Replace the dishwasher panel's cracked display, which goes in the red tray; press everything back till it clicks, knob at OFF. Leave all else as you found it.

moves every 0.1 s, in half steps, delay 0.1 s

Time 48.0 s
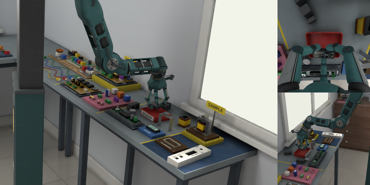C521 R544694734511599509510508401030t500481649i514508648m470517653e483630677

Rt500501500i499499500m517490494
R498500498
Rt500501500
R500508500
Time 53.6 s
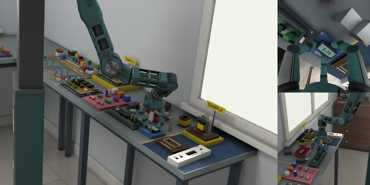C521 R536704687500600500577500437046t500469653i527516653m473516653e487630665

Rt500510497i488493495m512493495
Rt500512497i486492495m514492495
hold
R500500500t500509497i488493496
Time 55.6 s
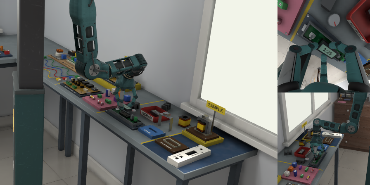C521 R503695721501600500574499432035t500474651i523513651m479512651e464635667

Rm510496496
Rm510496496
R500510500m510496496
R500520498498500498500m510496496
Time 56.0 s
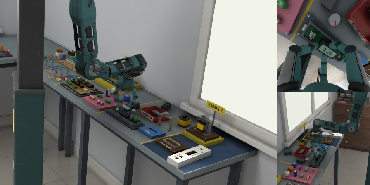C521 R503695720500600500574500432035t500474651i523513651m479512651e464635667

R500524498m510496496
R500520498m510496496
R500514500m510496496
R500512500m510496497
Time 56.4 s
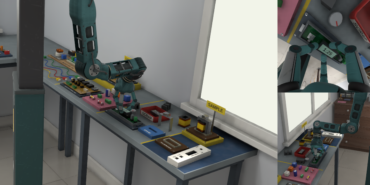C521 R502700720501600499574499432035t500474651i523513651m479512651e464635667

Rm510497497
Rm510497497
Rm510497497
Rm510497497
Rt500510497i484491493m514494495
R500508500t500520491i473484484m526488486
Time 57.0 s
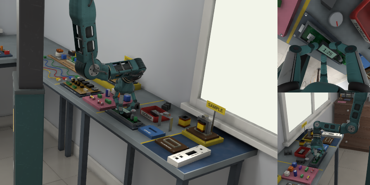C521 R502700720501600499574498432034t500474651i523513651m479512651e464635667

R500510500t500527486i465480476m533483478
R500514500500500500500i465480475m533483478
R500516500m533484478
R500520500i465480476m533484479
R500522500m533484479
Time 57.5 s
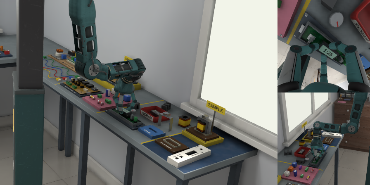C521 R502701720502600500573498432031t500476650i522513650m480512649e464635667

R500524500i466480478m532482479
R502524498
hold
hold
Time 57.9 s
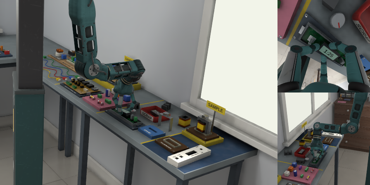C521 R502702721502600500573498432030t500479649i522513650m480511649e464635667

R504510496t500517492i473484485m525486486
R504500496t500506498i490494497m509495497
R504498496t500499500i499500500m500500501
R504496496i500500499m499500500
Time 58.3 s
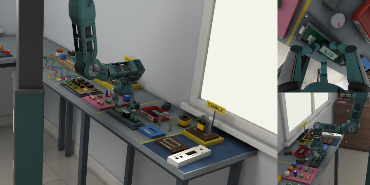C521 R502702721502600500573498432031t500478650i523513651m480512650e464635667

R504482496t500499499i501500499m499500499
R502468496t500499499m499501499
R502466492500504500500
R500478488500510500500t500498501i501500501m498501501
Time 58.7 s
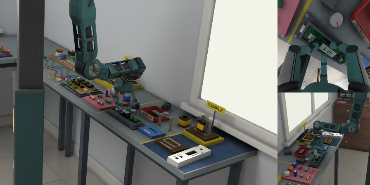C521 R502698720502600499573498432035t500475649i524514650m478513650e463635667

R498490490500520502500t500495502i502501502m496502502
R498496492500530502500t500495502i503502501m496502502
R500500492500536500500t500495502i502501501m496502502
R500502492502538500500i502501501
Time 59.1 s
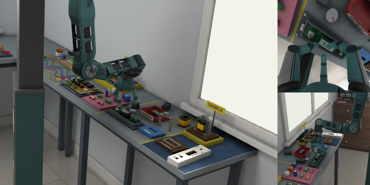C521 R502695718501600499564499423042t500471651i526515652m475515651e461636665

R500504492502538500500
R500504494502538500500
R498504494500538500500
R500506494500536500500
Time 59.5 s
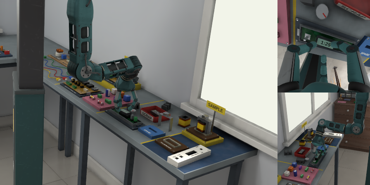C521 R502696717500600500540500408047t500468652i528516653m473516652e456636661

R500506494500534500500t500499500
R500506494502532500500
R498510496502520500500
R498514498
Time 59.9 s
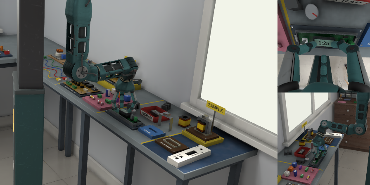C521 R502697716500600500516500401047t500468652i528516652m473516652e452636658

R498518498
R496522500i501501501
R496522500
R496524500
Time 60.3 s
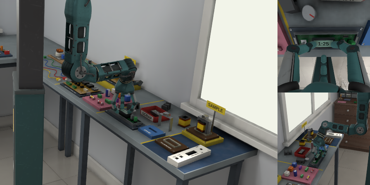C521 R502698716501600501512501401047t500468652i528516652m473516652e452636658

Rm501499499
Rt500505499i494496499m508496497
Rt500511497i487492496m514492494
Rt500516495i480488492m519489491
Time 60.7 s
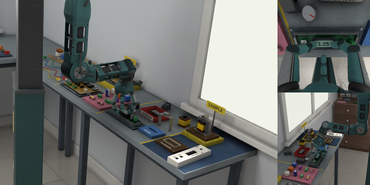C521 R502699716502600502512502401045t500468651i528516651m475515651e452636658

Rt500514496i484491494m514492494
R498508488t500502500i500500501m498501501
R498490486494500502500t500479505i523514507m475514508
R502468488498506498500t500466505i536521507m462522508
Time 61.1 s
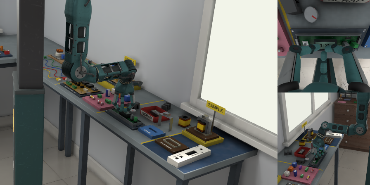C521 R502699716500600502512502401018t500477649i514508647m488507646e451636658

R508448488502512492500t500471502i531518504m468518504
R524444470506520488500
R542448450508528484500
R554464434510534482500
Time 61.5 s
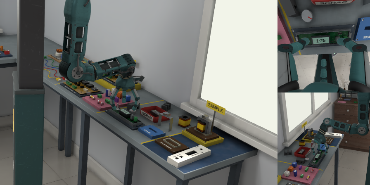C521 R505690713505600504504504400091t500445652i546527653m454526653e448636655

R562480426510534480500
R564492424510534480500
R564496426510534480500
R564498426510534480500
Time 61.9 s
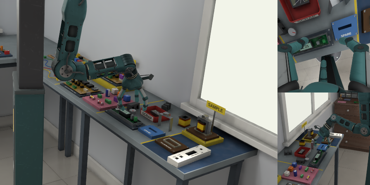C521 R517685698519598509480513403095t500444652i549528653m452528652e440635655

R564498426508534480500
R564498426508534480500
R564500426510534482500
R566500424508534488500
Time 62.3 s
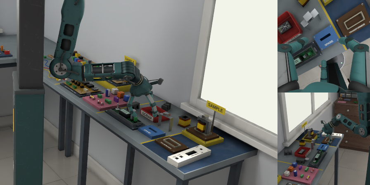C521 R533684681537593509457526413095t500444652i549528653m452528652e438634661

R566500424506534496500
R568502426504534508500
R570504426504534516500
R570502426504534520500
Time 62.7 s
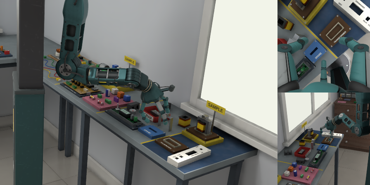C521 R545684667539592505440530426095t500444652i549528653m452528652e447636661

R568502426504534522500
R568502424504534522500
R568504426504534522500
R568508426504534522500
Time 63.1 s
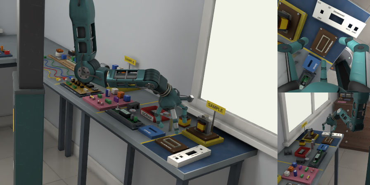C521 R561685649523597500418520446095t500444652i549528653m452528652e472634655

R568516428502534522500
R564532430502534522500
R556546440504532520500
R536550460504526516500
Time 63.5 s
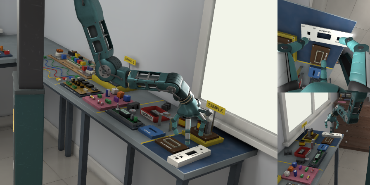C521 R573689636509600499406508466095t500444652i549528653m452528652e488628650

R518546482502520510500
R504530496500510506500
hold
hold
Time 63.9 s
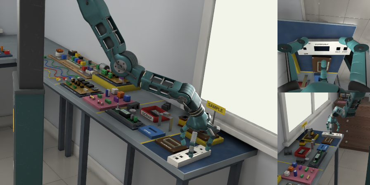C521 R578698630499600501402500480095t500444652i549528653m452528652e500621646

hold
R498518502498500498500
R498534502
R498540502
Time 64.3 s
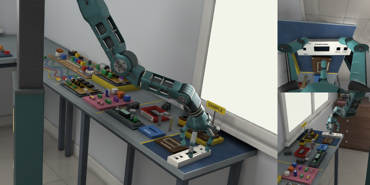C521 R577700630500600500402500480095t500444652i549528653m452528652e501621646

R500534500
R498522500
hold
hold
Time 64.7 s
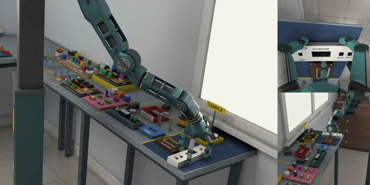C521 R577706631500600500402500480095t500444652i549528653m452528652e503619645

hold
Rt500503500i498499500m503498500
Rt500506500i496498500m505497500
hold
Rt500505500i496498500m505497500
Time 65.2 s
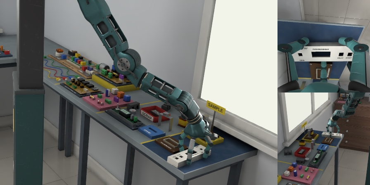C521 R577706630500600500402500480091t500446652i547527653m454527652e503619645

Rt500505500i496498500m504497500
Rt500505500i496498500m504498500
Rt500505500i496498500m501500500
Rt500499500i496497500
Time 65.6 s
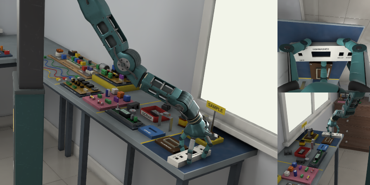C521 R577706630500600500402500480081t500452652i543525653m458524652e503619645

Ri496497500
Ri496497500
Ri495497500m501500500
hold
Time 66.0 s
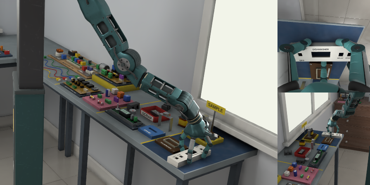C521 R577706630500600500402500480079t500452652i540523653m457525652e503619645

Rt500505500i494496499m507496500
Rt500517497i480489494m521488495
Rt500527493i468482486m534480488
Rt500527491i466481484m538478485
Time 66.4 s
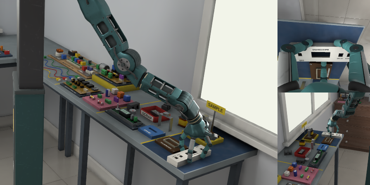C521 R577706630500600500402500480067t500462651i533519651m457525652e503619645

R500498500t500520493i469482486
R500488500i475485488
R500472502500496500500t500513496i478487489
R498448506500484500500
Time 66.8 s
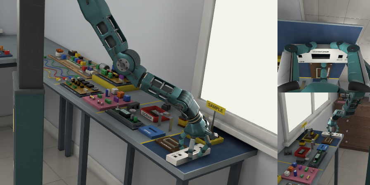C521 R577705630500600500402500480059t500468649i526515649m454526652e503620645

R492430510500472500500
R480426522500464500500
R468432536500462500500
R458450550500462500500
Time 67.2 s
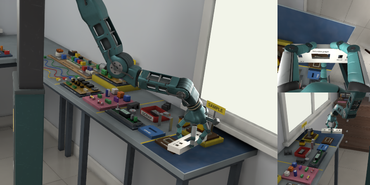C521 R573689635501600500410501457059t500468649i526515649m454526652e494625648

R452470560500462502500
R446486568500462502500
R444494570500462502500
R444500568502462502500
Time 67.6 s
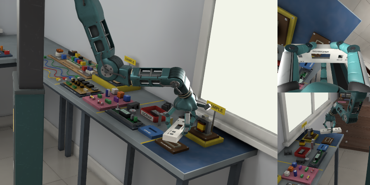C521 R564685646501600499423500437059t500468649i526515649m454526652e487629651

R444502568502462502500
R444502568502462500500
R444500568500462500500
R444500568500462502500
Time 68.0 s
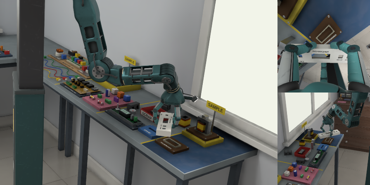C521 R552685661501600500443500418059t500468649i526515649m454526652e478633656

R444500570500462502500
R444500572502464502500
R444500576502468502500
R442500582500472500500
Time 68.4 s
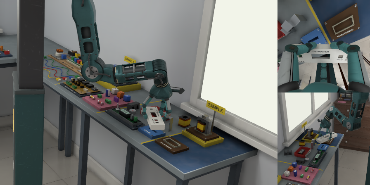C521 R540685676500600500467500406059t500468649i526515649m454526652e470635660

R438500586500474500500
R436500590502476500500
R436500590502476502500
R436500590502474502500
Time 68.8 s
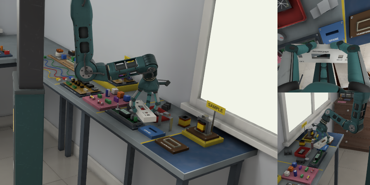C521 R527685694501600499485499401059t500468649i526515649m454526652e461636661

R436502588502474500500
R438508586502474500500
R442514580502476500500
R458522560502482502500
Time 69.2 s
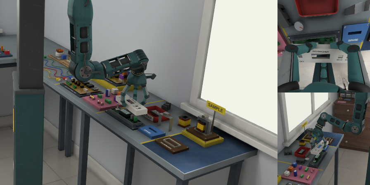C521 R514686712501600499505499400059t500468649i526515649m454526652e458636662

R476528536502488502500
R492520516
R498508504500498500500
R500500500
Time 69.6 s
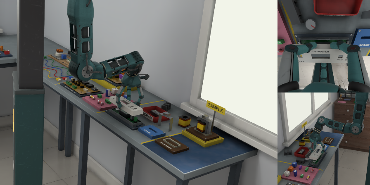C521 R509691719500600500512500401059t500468649i526515649m454526652e458636662

hold
R502502500
R504518502502498504500
R508534504500496506500
R508538502
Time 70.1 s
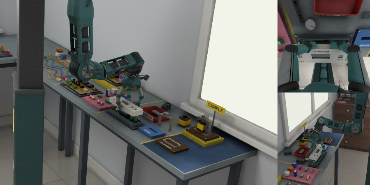C521 R509692719499600500513500401059t500468649i526515649m454526652e459636663

R504532500500500502500
R498528500
R498524500
R500520500
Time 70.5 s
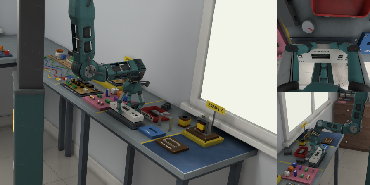C521 R510699719497600500514500401059t500468649i526515649m454526652e460636664

R500518500
R500518500
R500522500500500500500
R500528500i479488490
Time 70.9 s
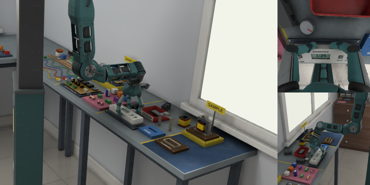C521 R510702719497600500514500401059t500469649i525514649m454527652e461636664

R500532500
R498530500
hold
R496524498t500508497
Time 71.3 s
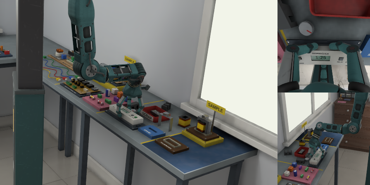C521 R511703719497600499514500401055t500473648i522513647m452528651e462635665

hold
R496522498i482490492
R496514498
R496506498
R496498498m543475486
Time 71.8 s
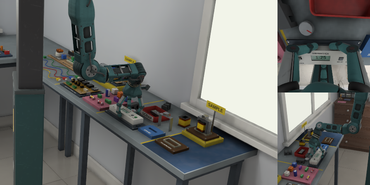C521 R511703719496600499514499401055t500473648i522513648m452528651e462636665

R496492498
R496492498
hold
hold
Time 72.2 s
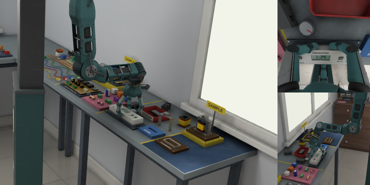C521 R511703719497600499514500401055t500473648i522513649m452527652e461636665

R498496498t500506498i485491492m540477488
R498498498t500495501i498499499m527485495
Rt500482504i515509503m510494500
Rt500478504i521512504m504498501
R500498500t500480503i522513503m504498501
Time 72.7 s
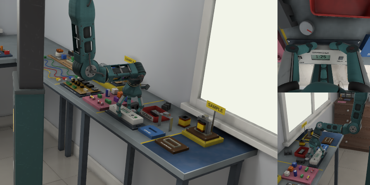C521 R510703719497600500514500401062t500466650i525515650m453527652e461636664

R504494502t500491501m503498501
R502478502t500498500i504502500m504498500
R502464502500498500500i499499500m505497500
R502460502500490500500t500501499m506497499
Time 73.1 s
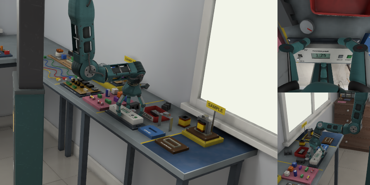C521 R510700719497600500514500401089t500448653i546526653m453527653e460636664

R502466504500480500500m506496499
R502474510500470500500t500501500m501499500
R504480516500466500500m498501500
R504486520500464500500
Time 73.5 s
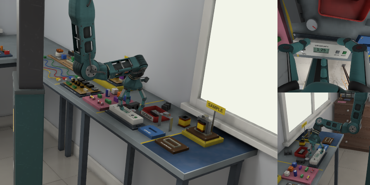C521 R510694720498600500527500404083t500449652i544526653m459524652e462635665

R506490522500464500500
R506492526502462500500
R506494526502462500500
R506498526500464500500
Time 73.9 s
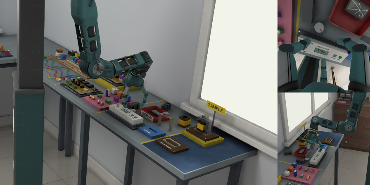C521 R512691725498600500551501414084t500450653i544525653m457525652e469634670

R506500526500464498500
R506500526500464498500
R506500526502464500500
R506502526502464500500
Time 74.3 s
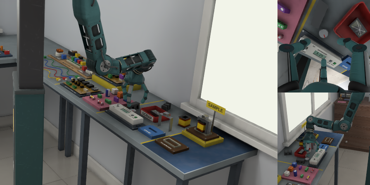C521 R513691730500600500572500431084t500450653i544525653m457525652e475632676

R506504526500464500500
R504508524500464500500
R504510520500466500500
R502506510500480498500
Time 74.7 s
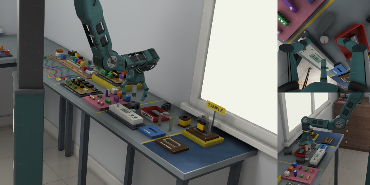C521 R514692736499600500588501452084t500450653i544525653m457525652e481629683

R502502504
hold
hold
R500508498t500503500i498499500m502499500
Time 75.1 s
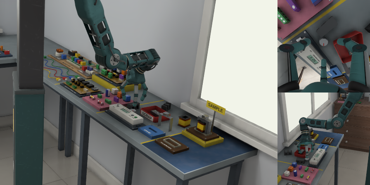C521 R514693737500600500592500460084t500450653i544525653m457525652e482627685

R500520498t500508500i493496500m507496500
R500530498t500512500i490494500m510494500
R500534498t500503500i497498500m502499500
R500534498t500513497i483490496m517490496
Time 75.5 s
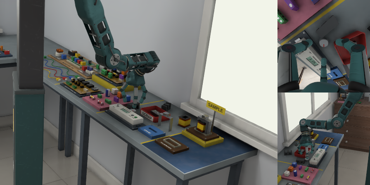C521 R514696737500600500592500460070t500457653i539522653m462522652e483627686

R500530498t500503500i498499500m502499500
R500526500t500509498i490494497m510494498
R500522500t500497501i503502501m497502501
R500520500500500502500
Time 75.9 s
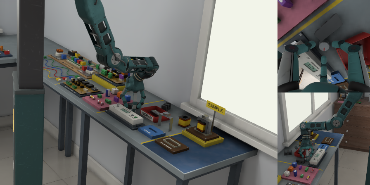C521 R514703736500600500592500460052t500465652i530517652m470517651e484627686

R500518500
R500510500m498501501
hold
hold
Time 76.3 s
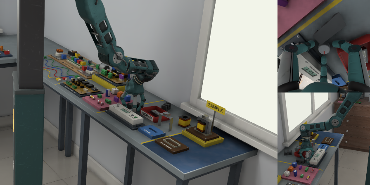C521 R514707736499600500592501460057t500463652i532518652m468518652e485626688

hold
Rt500504500i496498500m504498500
hold
Rt500505500i496498500m504498500
Rt500504500i496498500m504498500
